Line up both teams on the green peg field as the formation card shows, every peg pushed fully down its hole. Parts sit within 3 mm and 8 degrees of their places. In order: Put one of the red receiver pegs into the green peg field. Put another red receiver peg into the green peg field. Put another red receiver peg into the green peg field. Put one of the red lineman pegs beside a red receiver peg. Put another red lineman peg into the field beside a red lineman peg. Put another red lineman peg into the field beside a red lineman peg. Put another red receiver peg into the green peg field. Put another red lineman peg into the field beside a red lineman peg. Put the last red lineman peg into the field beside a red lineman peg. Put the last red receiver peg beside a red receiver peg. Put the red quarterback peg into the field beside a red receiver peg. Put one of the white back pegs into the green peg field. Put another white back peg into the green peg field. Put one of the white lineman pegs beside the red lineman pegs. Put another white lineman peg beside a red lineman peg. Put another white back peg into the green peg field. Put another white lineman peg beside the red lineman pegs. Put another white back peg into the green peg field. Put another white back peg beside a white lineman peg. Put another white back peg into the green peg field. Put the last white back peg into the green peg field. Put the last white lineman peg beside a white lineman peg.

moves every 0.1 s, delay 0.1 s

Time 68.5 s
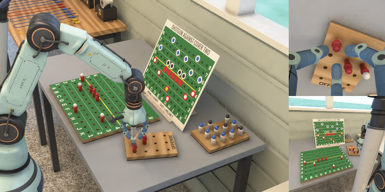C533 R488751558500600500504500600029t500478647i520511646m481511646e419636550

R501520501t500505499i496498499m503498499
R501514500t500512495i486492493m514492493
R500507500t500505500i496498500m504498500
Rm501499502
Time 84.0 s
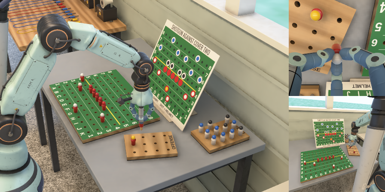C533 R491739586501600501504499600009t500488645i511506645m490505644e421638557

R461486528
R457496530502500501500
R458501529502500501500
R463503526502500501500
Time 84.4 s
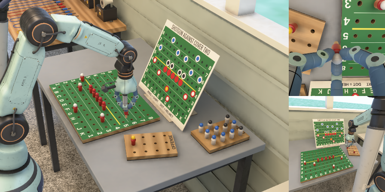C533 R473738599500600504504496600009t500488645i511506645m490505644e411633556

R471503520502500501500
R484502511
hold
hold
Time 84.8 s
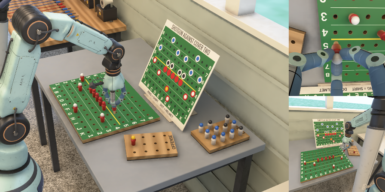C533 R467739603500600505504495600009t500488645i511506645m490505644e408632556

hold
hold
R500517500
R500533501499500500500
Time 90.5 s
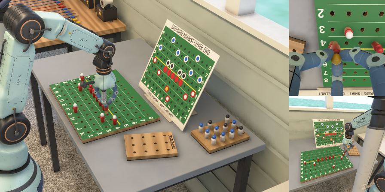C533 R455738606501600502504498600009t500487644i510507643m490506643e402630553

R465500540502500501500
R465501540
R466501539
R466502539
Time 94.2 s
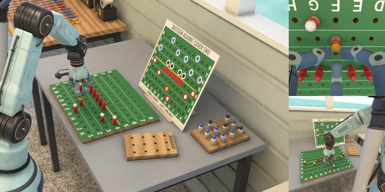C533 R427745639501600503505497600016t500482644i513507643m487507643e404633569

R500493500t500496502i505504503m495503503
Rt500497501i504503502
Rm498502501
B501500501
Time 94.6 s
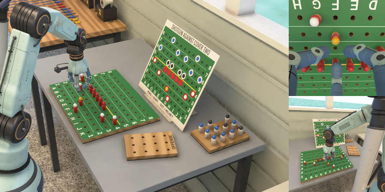C533 R427742639501600503505497600027t500478646i518511646m482510646e404633568

Rt500499500m499501500 B508502510
B521506526
Rm499500500 B534510544
B544513556
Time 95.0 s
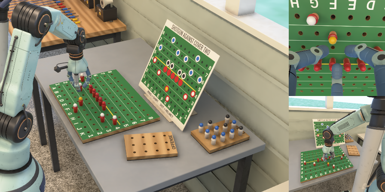C533 R427742644501600503499497600029t500477646i519511646m481511646e409633573

B549514562
B548514560
B539511550
B527508536
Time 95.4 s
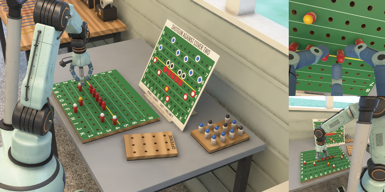C533 R428742660500600503482497598029t500477646i519511646m480511647e422633587

B512504517
hold
hold
hold
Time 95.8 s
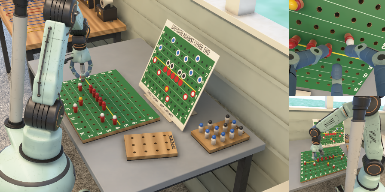C533 R426742664500600503477497597029t500477646i519511646m480511647e424633589

hold
hold
hold
R507500486
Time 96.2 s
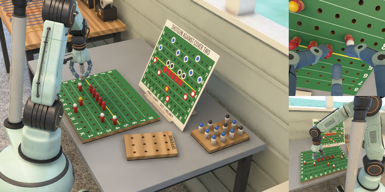C533 R427742664500600503477497597029t500477646i519511646m480511647e424633589

R516500471500499499500
R523500459500499498500
R526500454500499498500
R528500454500499499500
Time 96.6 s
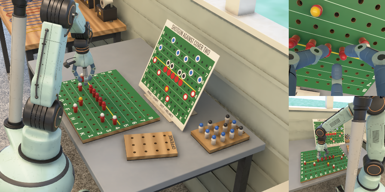C533 R435742648502600504476497597029t500477646i519511646m480511647e424630576

R530500454499499498500
R532500456499498498500
R533500456
R534500458500499498500
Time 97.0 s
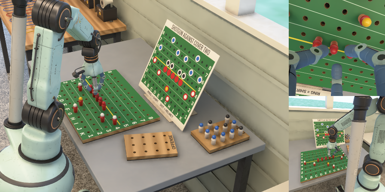C533 R449742629503600504474497596029t500477646i519511646m480511647e420627563

R537500459
R539500460499499498500
R540500462499499498500
R542501464499499497500
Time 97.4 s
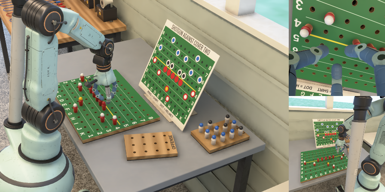C533 R463742614505600504472497596029t500477646i519511646m480511647e415626560

R544501466
R545501468499499498500
R547501470499499498500
R548501472499499498500
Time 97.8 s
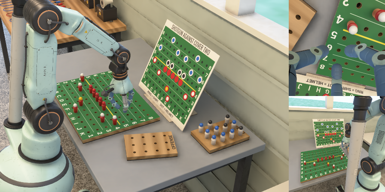C533 R484743598507600504471498596029t500477646i519511646m480511647e418627565

R550501474499499498500
R552501477499499498500
R552502479500499497500
R553502482500499497500
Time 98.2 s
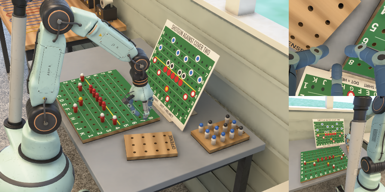C533 R503743588509600504469499595029t500477646i519511646m480511647e431630569

R554501484499499498500
R555502486499499498500
R555502489500499498500
R555502491500498498500
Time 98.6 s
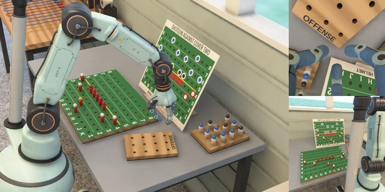C533 R528743581511599504467500595029t500477646i519511646m480511647e448637570

R556502493500498497500
R555502496
R554502498500499498500
R554502500500499498500
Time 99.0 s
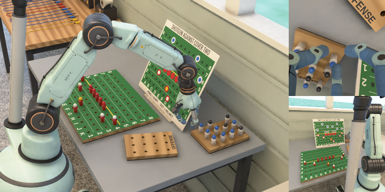C533 R552744579513599504465500594029t500477646i519511646m480511647e465648570

R555502501500499497500
R555502503
R554502505500499498500
R545502505500499497500
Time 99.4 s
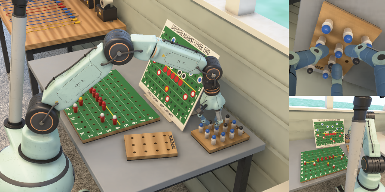C533 R573744579514599504464501593029t500477646i519511646m480511647e482666570

R534502505501499497500
R519500503
hold
R501500501
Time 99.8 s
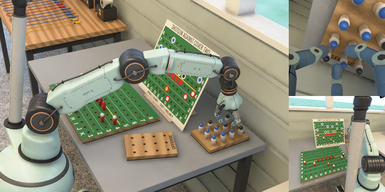C533 R585745581517598505463501593029t500477646i519511646m480511647e489677570

hold
R500503500
R503515499
R506528499t500505500i496498500m505497500
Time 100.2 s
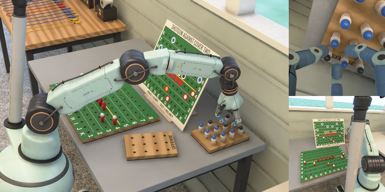C533 R586747581517598505463502593029t500477646i519511646m480511647e489678570

R506527500t500511500i490495500m510494500
R503517501i491495500
R500508501t500506498i492495497m509495496
Rt500514492i481489487m520489486
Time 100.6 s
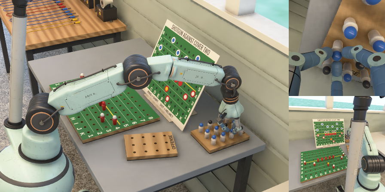C533 R587756581517598505463502593014t500486647i513508647m487507647e491683570

Rt500523485i471483476m530483475
Rt500524485i471484477m530483476
R501496499t500519489i477487483m523486483
R498483499t500517490i478488485m521487485
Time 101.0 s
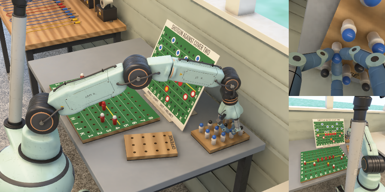C533 R587756581517598505463501593010t500487645i511506645m489506645e491683570

R493469498
R484461493
R474462488500501501500
R462475487500502502500t500518490i477487484m523486484
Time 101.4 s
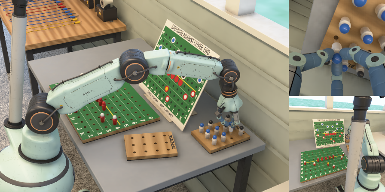C533 R582743579517598505463502593010t500487645i511507645m489506645e484669569

R451487490500503502500
R446495497500503502500t500521487i474485480m525484480
R446499505500502502500t500523486i472483477m528482477
R448501514500502502500t500524484i470482475m529482475
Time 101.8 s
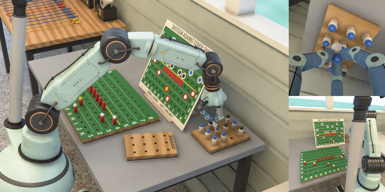C533 R561738576516599505467501594009t500487645i511507645m489506645e466649569

R450500520500502503500
R453500526500502503500
R455500530500502502500
R457500534500502502500
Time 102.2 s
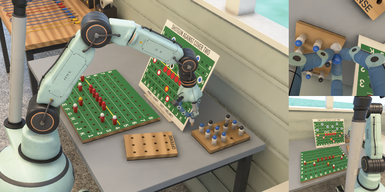C533 R540738585514599505470500595009t500488645i511507645m489506645e452639572

R459500537500502502500
R461500538500502503500
R463500540501502503500t500521487i473483479m527483479
R464500542501502502500t500522486i472483477m528482477
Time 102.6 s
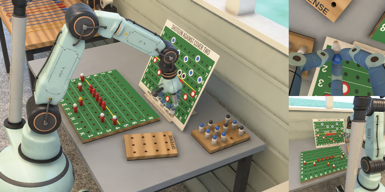C533 R522738601512599504473499596009t500488645i511507645m489506645e442635574

R466500543501502502500t500524485i471482475m529482475
R467500543501502502500
R468500544501502502500
R469500545501502502500
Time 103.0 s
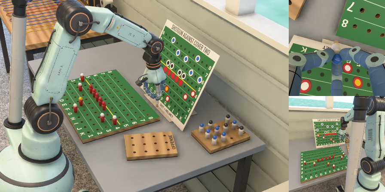C533 R506738622510599505476498597009t500488645i511507645m489506645e437634577

R470500546500502502500t500521487i474483479m526483479
R471500547501502502500t500524485i471482476m529482476
R472500547501502502500
R472500547501502502500m529481475
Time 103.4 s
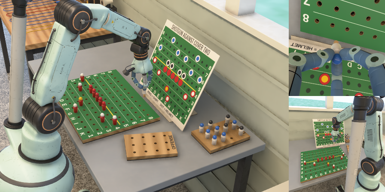C533 R493738642508600504480497598009t500488645i511507645m489506645e437635583

R473500547
R473500548501502502500
R474500548501502502500
R475501548501502502500t500521487i474483479m526483479
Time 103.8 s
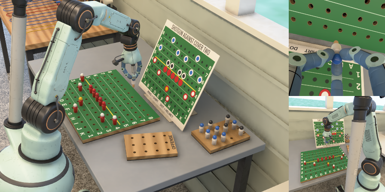C533 R482738663506600504483497598009t500488645i511507645m489506645e438639593

R475501548501502501500t500520488i475483480m525483480
R475502549501502501500t500521487i474483479m526483479
R476502547501502502500t500519489i477485482m523484482
R480503542501502502500t500522487i474483479m526483479
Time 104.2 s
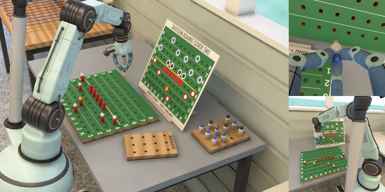C533 R472738682505600505485496599009t500487645i511507645m489506645e437646606

R485503532501502501500t500524484i471481475m529481475
R491502517501501501500t500522486i474483478m526483478
Rt500517490i480486485m520486485
R500500500t500517491
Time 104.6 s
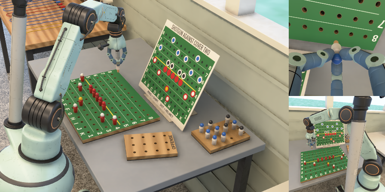C533 R467739693503600505488495599009t500487645i511507645m489506645e437650612

hold
R500502500
R501514500
R502528500
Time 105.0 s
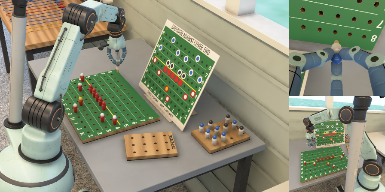C533 R467740693503600506488495599009t500487645i511506645m489506645e437650613

R501531500
R500529500
R500528499
R500528499
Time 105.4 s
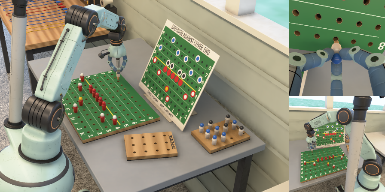C533 R467754693503600505488495599009t500487645i511506645m489505645e439654616

R500519500
R500512500t500520488i478485484m523485483
Rt500522486i473485479m528485478
Rt500524484i471483476m530483474
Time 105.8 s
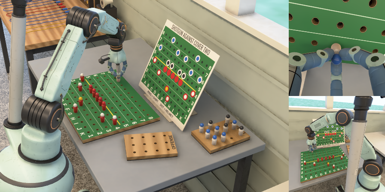C533 R467757693503600506488494599009t500487645i511506644m489505645e439655617

R501509500t500519489i477486483m524487482
R501505500t500506497i491495495m509495495
R501501500t500498500i501500500m499500500
R501500500t500496500i503501500m497501500
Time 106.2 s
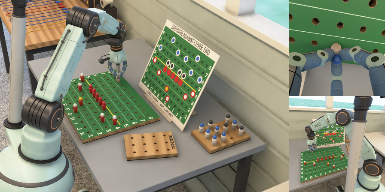C533 R467757693503600506488495599010t500487645i511507644m489506645e439655617

R500500500500500499500t500495500i504502500m496502500
Rt500493501i506504501m493504501
Rt500493502i507504502m493504501
R501497500t500496502i505503502m495503501
